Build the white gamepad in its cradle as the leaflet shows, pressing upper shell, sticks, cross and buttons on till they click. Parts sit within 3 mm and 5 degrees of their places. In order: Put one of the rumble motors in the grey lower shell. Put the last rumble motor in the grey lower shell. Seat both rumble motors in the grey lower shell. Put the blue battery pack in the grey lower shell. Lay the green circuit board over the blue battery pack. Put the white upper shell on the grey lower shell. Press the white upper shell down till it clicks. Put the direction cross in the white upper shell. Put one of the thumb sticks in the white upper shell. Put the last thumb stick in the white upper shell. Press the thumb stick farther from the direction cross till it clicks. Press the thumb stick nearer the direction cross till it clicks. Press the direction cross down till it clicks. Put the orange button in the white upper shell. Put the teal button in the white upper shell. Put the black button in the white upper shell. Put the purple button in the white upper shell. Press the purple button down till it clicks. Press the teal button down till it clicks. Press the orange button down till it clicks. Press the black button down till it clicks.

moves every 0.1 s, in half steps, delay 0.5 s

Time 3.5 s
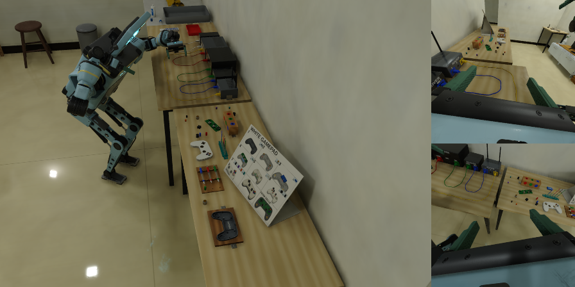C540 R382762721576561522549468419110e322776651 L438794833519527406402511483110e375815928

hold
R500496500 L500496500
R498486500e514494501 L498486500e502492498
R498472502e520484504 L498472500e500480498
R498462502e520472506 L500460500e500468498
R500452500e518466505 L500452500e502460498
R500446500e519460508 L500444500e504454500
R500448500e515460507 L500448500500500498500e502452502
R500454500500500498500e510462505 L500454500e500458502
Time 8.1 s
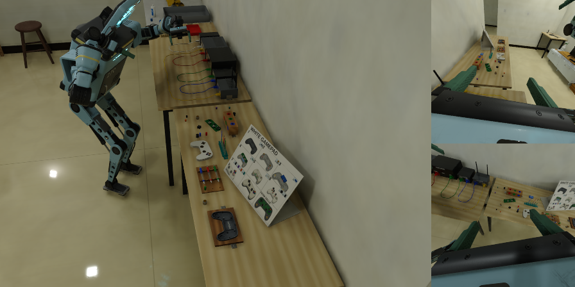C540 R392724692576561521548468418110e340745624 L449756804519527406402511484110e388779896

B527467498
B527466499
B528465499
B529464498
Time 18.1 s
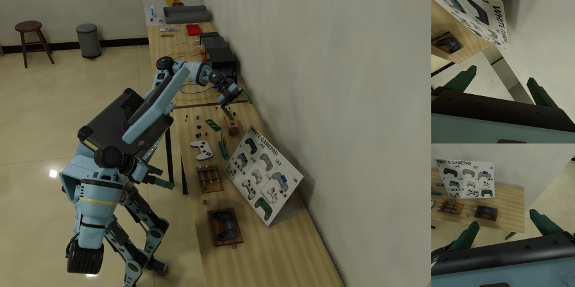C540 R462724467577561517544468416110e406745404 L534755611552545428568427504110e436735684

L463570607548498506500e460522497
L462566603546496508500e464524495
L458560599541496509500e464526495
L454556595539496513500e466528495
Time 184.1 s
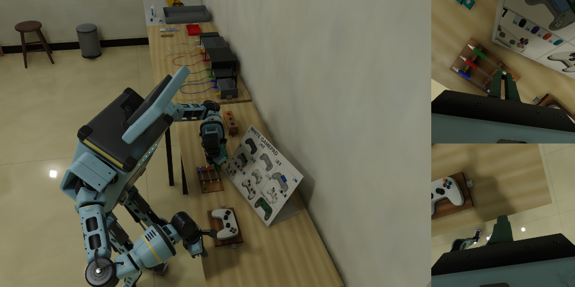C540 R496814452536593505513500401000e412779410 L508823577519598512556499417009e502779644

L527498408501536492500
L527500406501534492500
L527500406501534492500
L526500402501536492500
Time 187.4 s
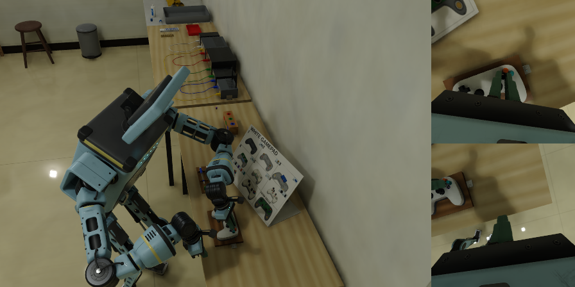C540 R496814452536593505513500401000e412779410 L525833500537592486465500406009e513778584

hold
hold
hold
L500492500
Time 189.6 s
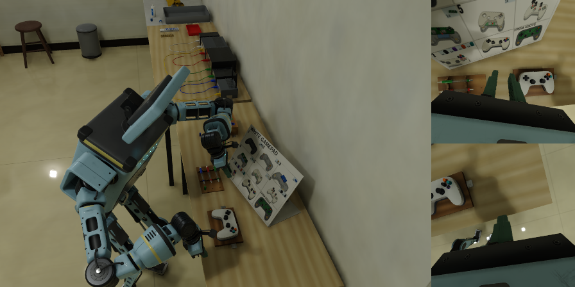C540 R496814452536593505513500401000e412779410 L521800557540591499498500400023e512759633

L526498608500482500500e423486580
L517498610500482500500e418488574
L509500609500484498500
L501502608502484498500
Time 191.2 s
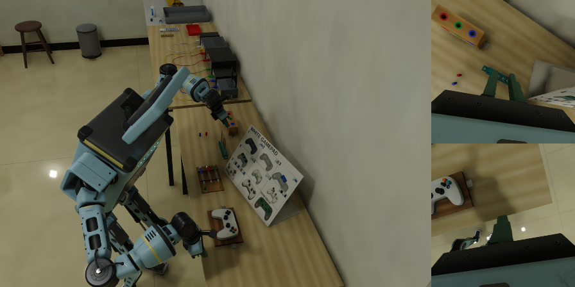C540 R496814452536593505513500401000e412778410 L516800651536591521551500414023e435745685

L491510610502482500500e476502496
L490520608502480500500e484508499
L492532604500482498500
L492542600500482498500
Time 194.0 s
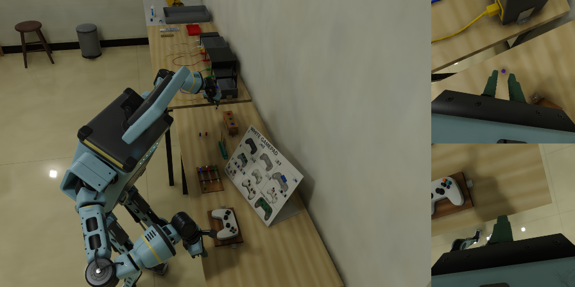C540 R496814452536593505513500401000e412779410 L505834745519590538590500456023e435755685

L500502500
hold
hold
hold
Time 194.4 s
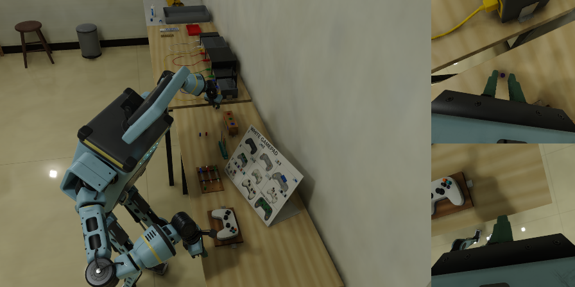C540 R496814453536593505513500401000e412779410 L506840747519590538590500456023e440757685

hold
hold
L500500500500498500484
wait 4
L500500500500500500497
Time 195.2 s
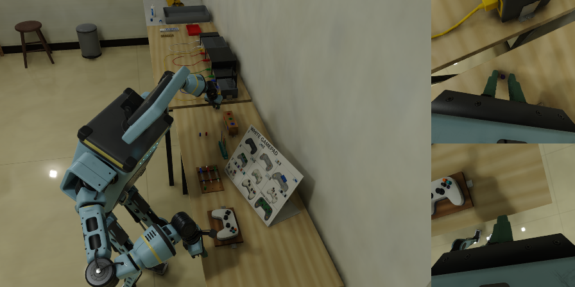C540 R496814452536593505513500401000e412779410 L506841747519590538590500456022e440757685

L500492500
L500480500
L499466484500502500500e474492502
L503452456500506500500e454482500
L503442432500508500500e448472500
L504440418500508500500e450470498
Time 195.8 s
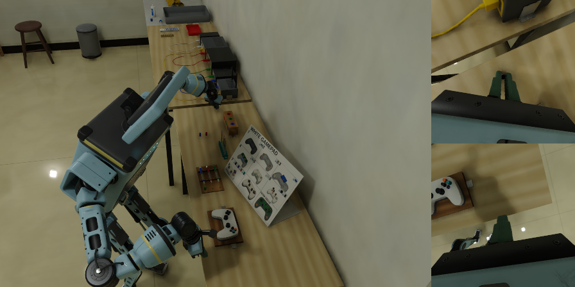C540 R496814452536593505513500401000e412779410 L506840747519590538590500456009e440757685

L507440412500508500500e458472497
L507440410500510500500e462476495
L507440408500510500500e468480495
L505440408498510500500e474484496
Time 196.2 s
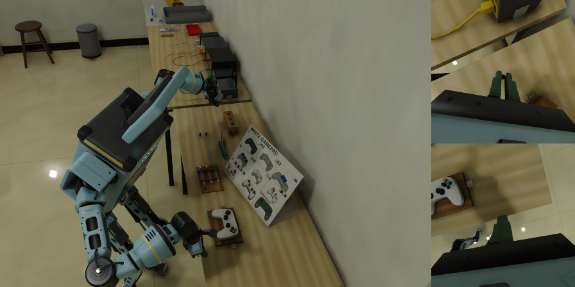C540 R496814453536593505513500401000e412779410 L507830738520590538588500453009e432753685

L505442408498510500500
L507444406498510500500
L507448406498510502500
L508454400498510502500e502494500
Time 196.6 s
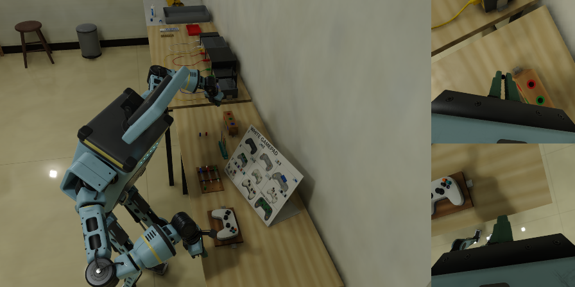C540 R496814452535593505513500401000e412779410 L508817719523590537585500447009e423747684

L508464398500510500500e510500501
L508472396500510500500e518500503
L508482392498512500500e530502504
L509492390498512500500e542502505
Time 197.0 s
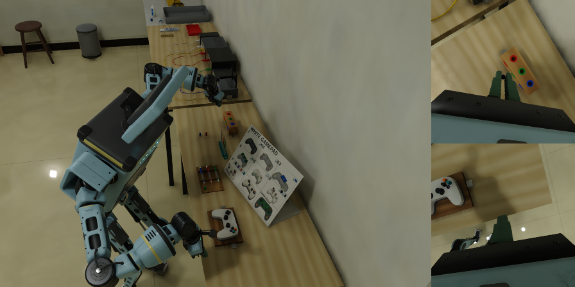C540 R496814452535593505513500401000e412778410 L510804699525590535581500441009e420743684

L513500391498510502500e558506507
L518502395498510502500e574510504
L528502398500512500500
L538500399500512500500
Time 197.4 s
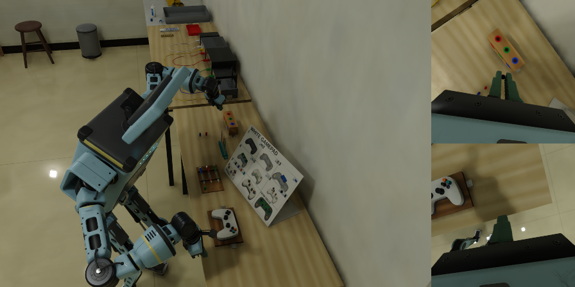C540 R496814452536593505513500401000e412778410 L511797676528590533576500435009e423743684

L542500399498510500500
L538500397498510500500
L530500394500510500500
L522500393500510500500
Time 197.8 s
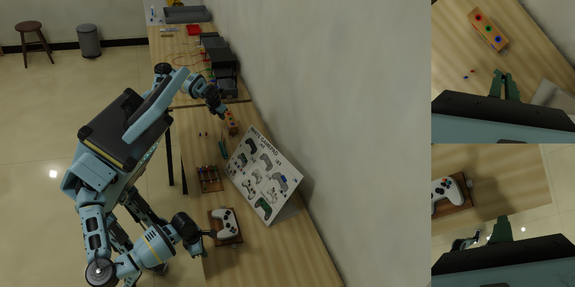C540 R496814452536593505513500401000e412779410 L515797653531590530570500428009e439745685

L514500393500510500500
L505502392500510502500
L497502391498510502500e596520431
L488500393498510500500e588514425
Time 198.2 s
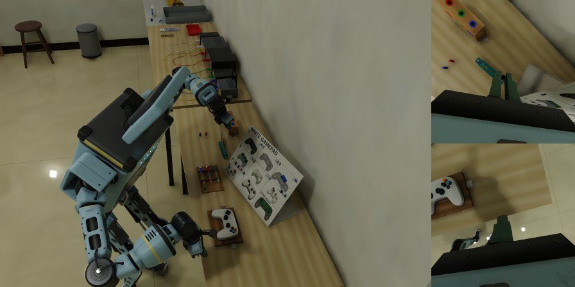C540 R496814452536593505513500401000e412779410 L524797630533590528564500423009e465750680

L482498392500510500500e587512413
L472502393500510500500e579500408
L472500395500510500500e570478407
L478500396500512500500e562460407
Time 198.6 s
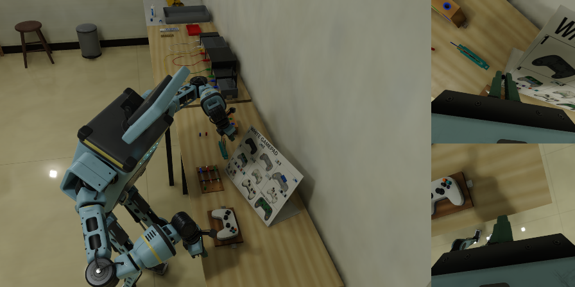C540 R496814452535593505513500401000e412779410 L525797606534591525558500419009e488756667

L486500393500512502500e554450400
L497500391500512502500e542444397
L505502390498512500500e530442396
L507508392498510500500e522464393
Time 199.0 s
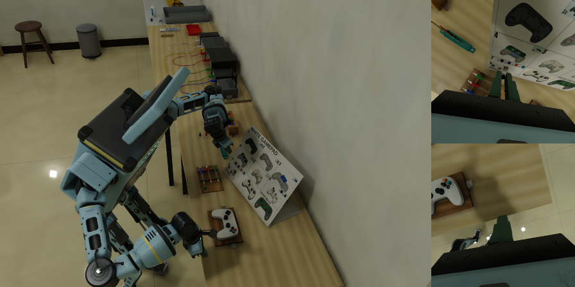C540 R496814452536593505513500401000e412778410 L520797583537590522552500414009e505755647

L506518394500510500500e518492397
L506526396498512500500
L506540400498512500500
L506550404500510500500
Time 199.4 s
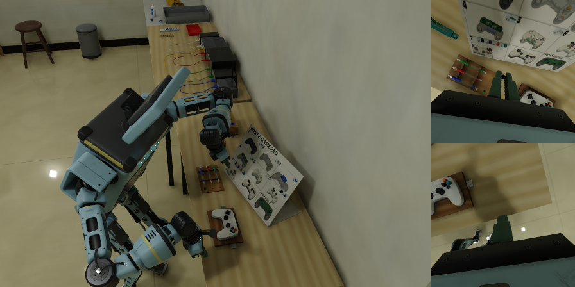C540 R496814452536593505513500401000e412778410 L519797559539590519544500410009e515743623

L507556406500510500500
L507558408498510500500
L505560408498510500500
L505562410498510500500
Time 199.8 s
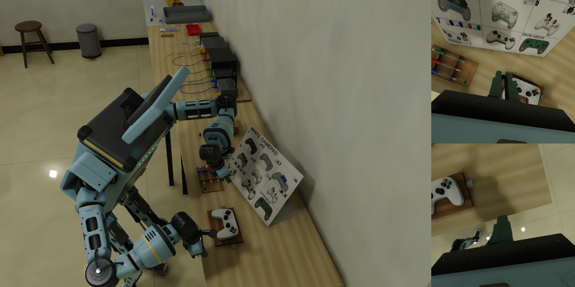C540 R496814452535593505513500401000e412779410 L521803536540590516537500407009e518744601

L507560414498510500500
L506558420500510500500
L505552442500508500500e476526448
L502540472
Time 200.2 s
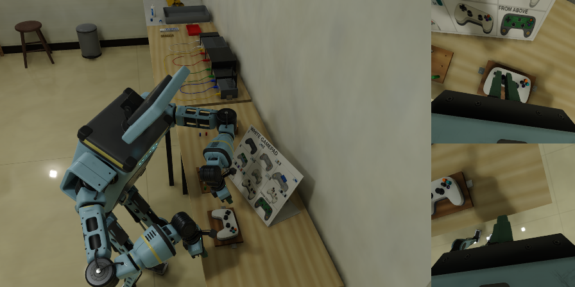C540 R496814452535593505513500401000e412779410 L522816516541590513530500405009e516752582

L502526494
hold
hold
hold
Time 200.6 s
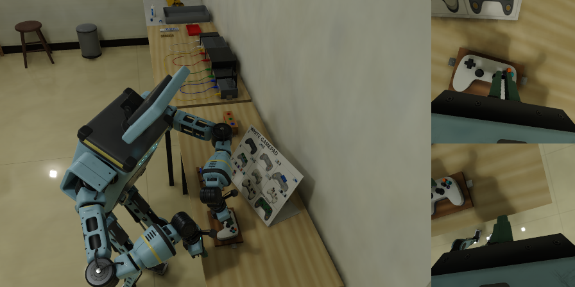C540 R496814452536593505513500401000e412778410 L523828499542590511524501403009e510759567

hold
hold
hold
hold
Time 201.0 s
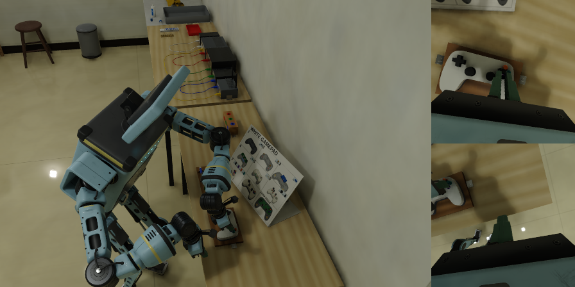C540 R496814452536593505513500401000e412778410 L523831498542590510523500403009e510761566

L502502498
L502504498
hold
L500502500
L500502500
L500504500
L502506500
L502506500
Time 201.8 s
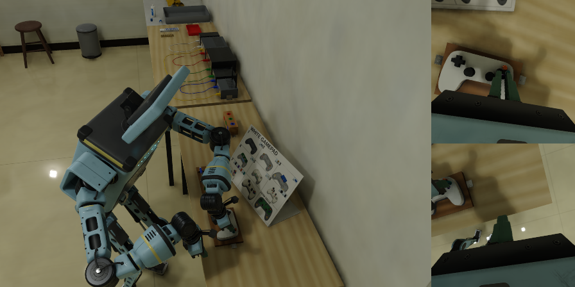C540 R496814452536593505513500401000e412778410 L524832498542590510523500403009e510762566

L500504500
hold
hold
hold
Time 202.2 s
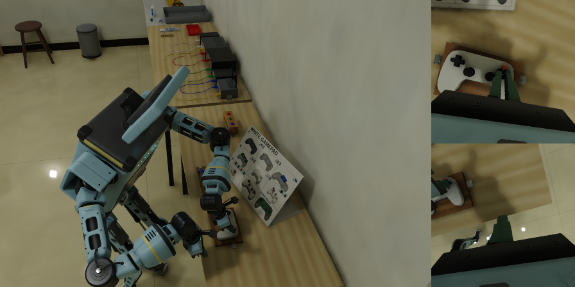C540 R496814452536593505513500401000e412778410 L524832498542590510523500403009e509762566

L500500500500500500506
hold
hold
hold
hold
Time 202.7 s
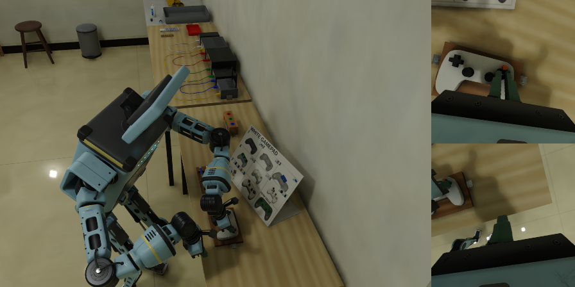C540 R496814452536593505513500401000e412778410 L524833498542590510523500403009e509762566

hold
L500496500
L500490500
L500484500
L500484500
L500488500
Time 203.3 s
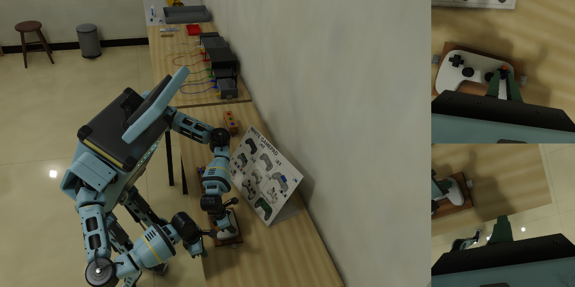C540 R496814452536593505513500401000e412778410 L524833498542590510523500403015e509762566

L500494500
hold
hold
L498502500497500512485
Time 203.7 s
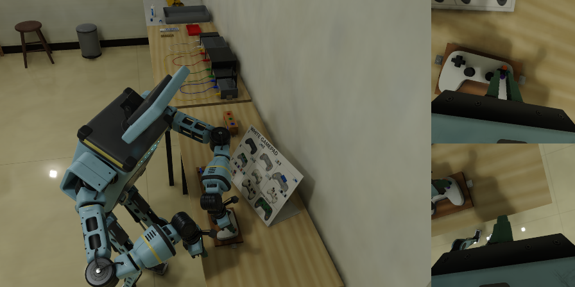C540 R496814452536593505513500401000e412778410 L524830498542590510523500403015e510761566

L496504500494500524500
L496504500492500527500
L496504502494500528500
L496502500494500528500
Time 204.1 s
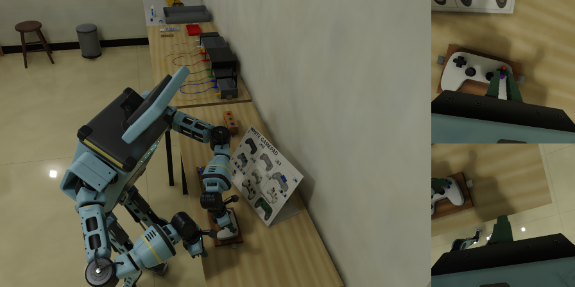C540 R496814452536593505513500401000e412778410 L524830498542590510523500403015e510760566

L496502500492500527500
L496502500492500527500
L496502500494500526500
L498506500497500516500
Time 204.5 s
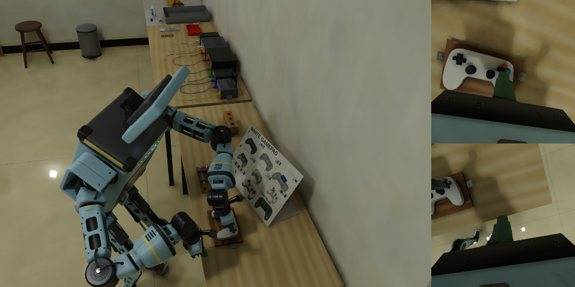C540 R496814453536593505513500401000e412778410 L523830498524597506523500403000e511763570

L498512500500500506500
L500518500
L500522500
L500524500
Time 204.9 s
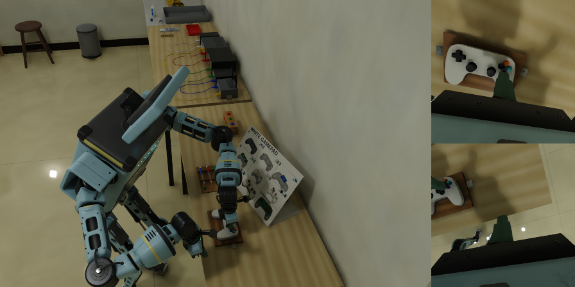C540 R496814453536593505513500401000e412778410 L522831498503600501524500403000e512766573

L500532502
L500534502
hold
hold
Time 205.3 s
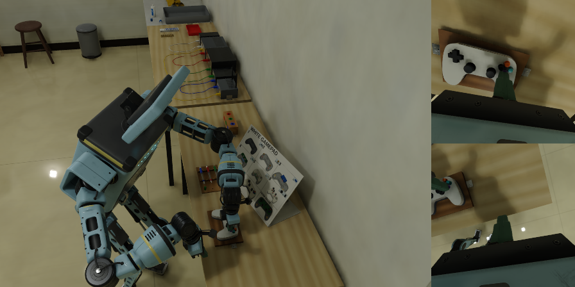C540 R496814452536593505513500401000e412778410 L522833498501600500524500403000e512767573

hold
hold
L500506502
L502484500
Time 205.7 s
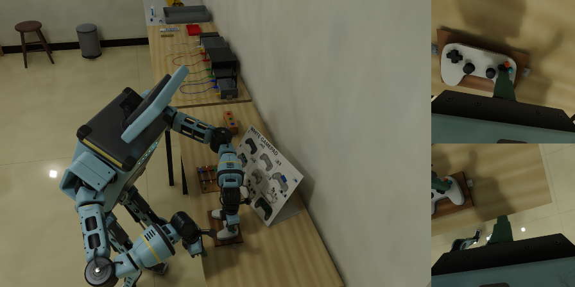C540 R495814453536593505513500401000e412778410 L522834498502600500524499403000e511768573

L513480491
L520486481
L513502485
L506510494
L502518500
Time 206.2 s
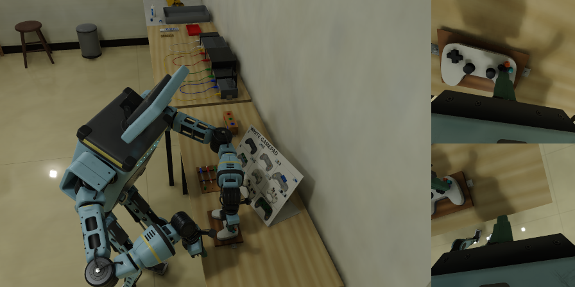C540 R496814452535593505513500401000e412779410 L522833498501600501523500403000e512767573

L500522500
L500526500
L500532500
L500532502
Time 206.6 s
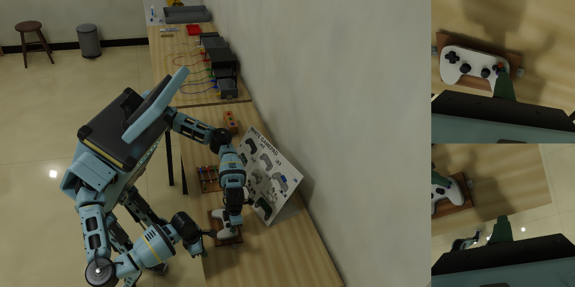C540 R496814452536593505513500401000e412778410 L525832495500600500524500403000e510767570

hold
hold
hold
L500506502
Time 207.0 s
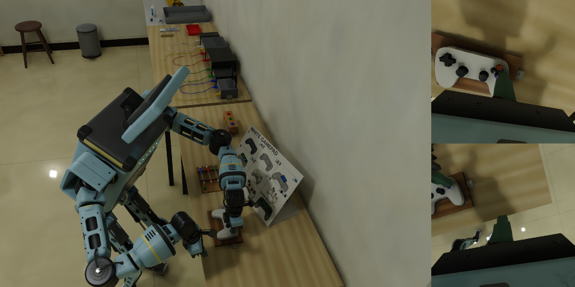C540 R495814453536593505513500401000e412778410 L525834495501600500524500403000e510768569

L502484502
L515480509
L527486516
L521500514
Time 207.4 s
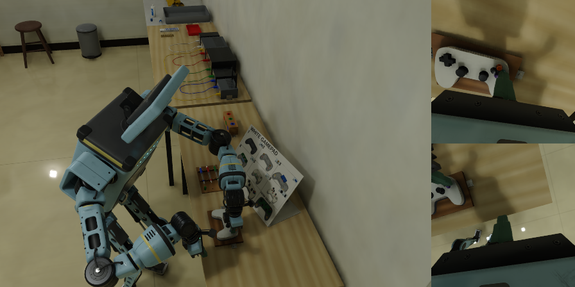C540 R495814453536593505513500401000e412778410 L525834495501600500524500403000e510768569

L508510505
L500518500
L500524500
L500526500
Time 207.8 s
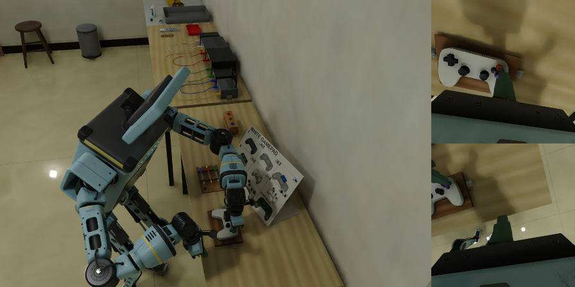C540 R496814452536593505513500401000e412778410 L527831496501600501524500403000e511766571

L500530500
L500532500
hold
L500532502
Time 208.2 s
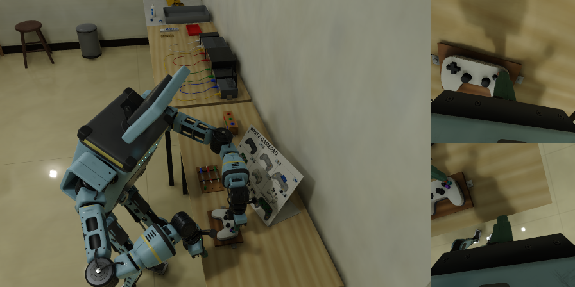C540 R496814452536593505513500401000e412778410 L529833497501600500524500403000e511767571

hold
hold
L500506502
L498484504
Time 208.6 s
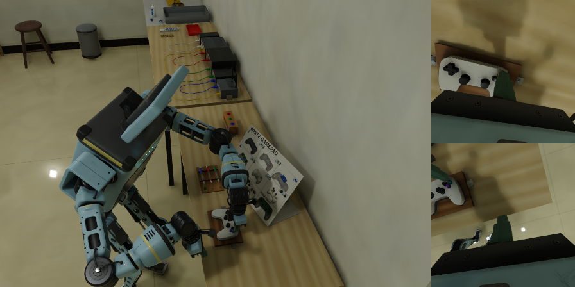C540 R495814453536593505513500401000e412778410 L529834497501600500524500403000e511768571

L487480513
L476486520
L483500515
L496510504
L500520500
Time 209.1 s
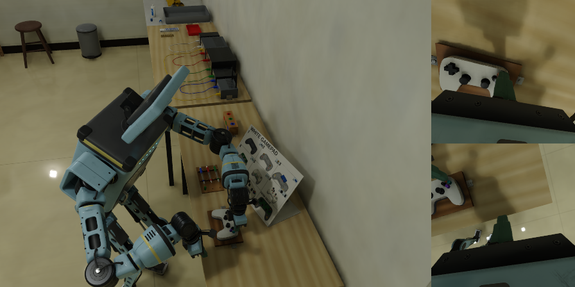C540 R496814452535593505513500401000e412779410 L529833497500600501524501403000e511767571

L500524500
L500526500
L500532502
L500532502
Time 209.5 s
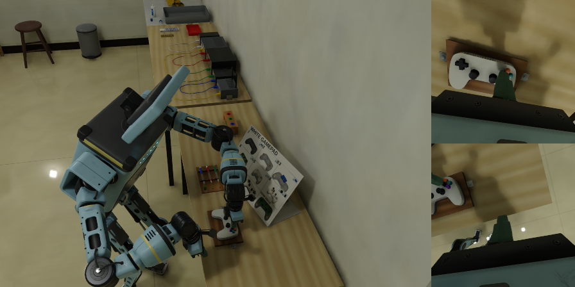C540 R496814453536593505513500401000e412778410 L526832500501600500524500403000e513767575

hold
hold
hold
L500522502
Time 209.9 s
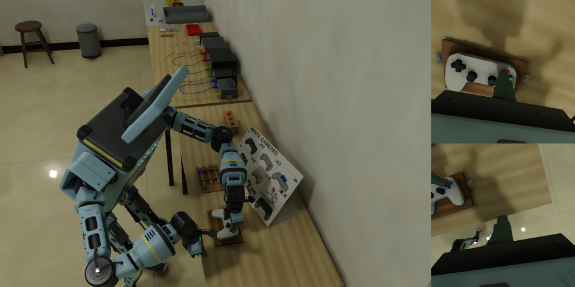C540 R495814453536593505513500401000e412778410 L526834500501600500524499403000e512768575

L500510502
L500496502
L500484502
L500484500
L500492500
hold
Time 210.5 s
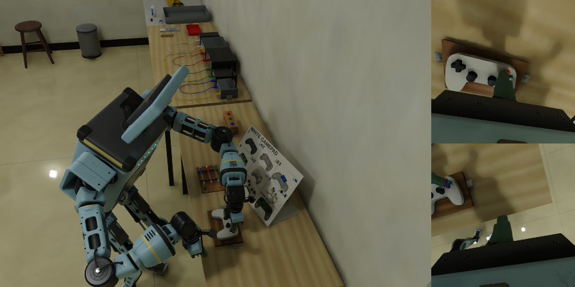C540 R496814453536593505513500401000e412779410 L526833500501600500524500403000e512768575

hold
L500490500500500500540
L498476500500500500540
L492458499500500494540
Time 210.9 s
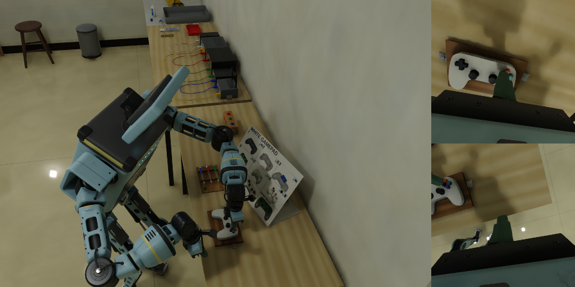C540 R496814452536593505513500401000e412778410 L526831500501600500524500403000e513766575

L484446499503500486540e506458498
L474446496506500478529
L466452493508500473500
L466458493506500472500
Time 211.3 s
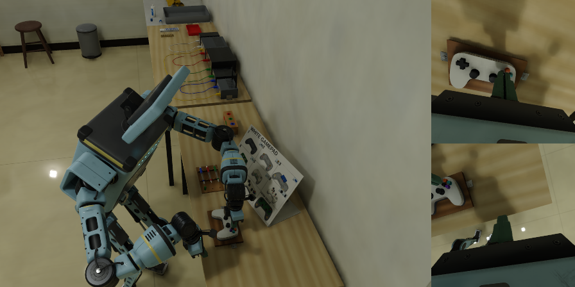C540 R496814452536593505513500401000e412778410 L526828500501600500524500403016e513765576

L470464496506500474500
L480476496505500482500
L488486497503500490500
L494494500
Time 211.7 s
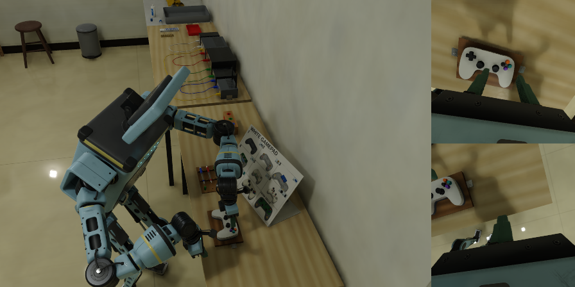C540 R496814452536593505513500401000e412779410 L521817499516599504524500403060e513756574

L498498500
hold
hold
hold
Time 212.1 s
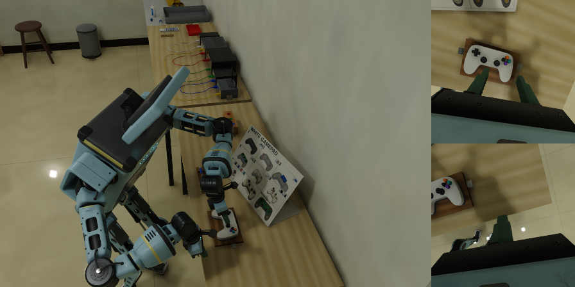C540 R496814452536593505513500401000e412779410 L516811499530595507524500403060e512751570

hold
hold
hold
hold
